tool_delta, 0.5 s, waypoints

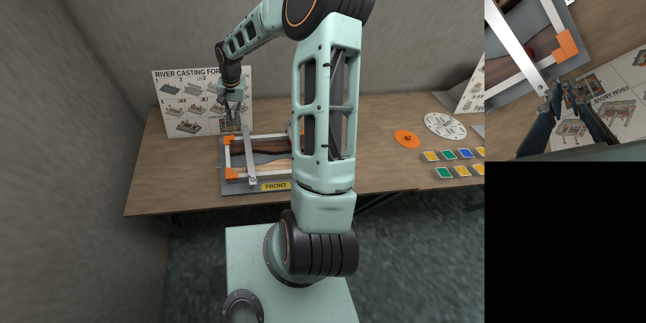R -39 571 570, 0 100 1, -99 0 13, 14. Base. Head -5 58. Camera 1552, 0 85 53, 100 0 0

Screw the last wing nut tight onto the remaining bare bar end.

R499445505500501451486
